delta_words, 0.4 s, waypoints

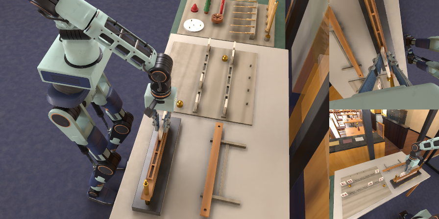R -11 980 725, 0 100 0, -98 0 20, 18. Base. Camera 1145, 0 77 63, 100 0 0

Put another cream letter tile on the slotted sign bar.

R up 4 tipaway 0 open 8 B500500500
